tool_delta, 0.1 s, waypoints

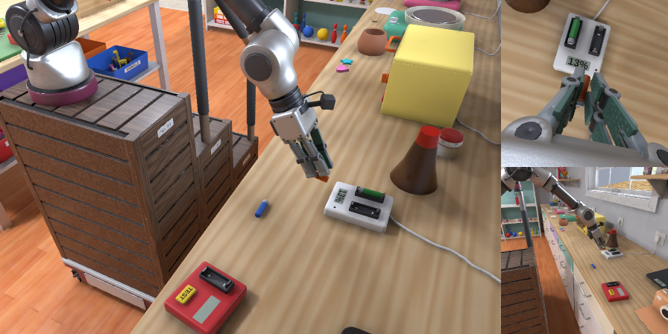R 141 513 642, 45 87 -18, -42 2 -91, 12. Camera 1398, 0 63 78, 100 0 0

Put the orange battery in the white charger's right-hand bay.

R545504521499493500488
